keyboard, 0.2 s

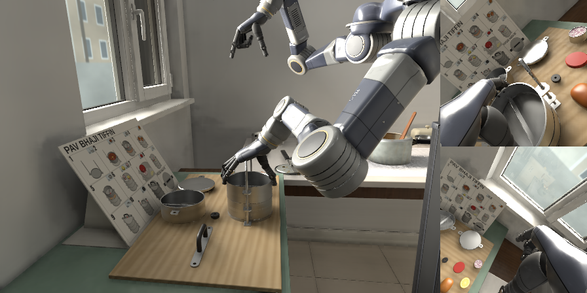R 100 -41 1102, 0 100 0, -98 0 18, 72, tips 15 -12 123, 15 105 124, 6 44 74, -10 40 66, -22 39 60. L 71 324 834, -1 100 3, 94 2 -34, 96, tips 16 23 117, 22 -120 116, 5 -118 119, -13 -114 118, -28 -109 99. Base. Camera 429, -1 25 97, 100 5 0

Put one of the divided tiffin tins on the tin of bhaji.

R> d3 s13 x16 thumb 0 9 1 index 0 -5 1 L> thumb -1 3 -1 index 1 -12 -5 middle -1 -7 -2 ring -1 -8 -2
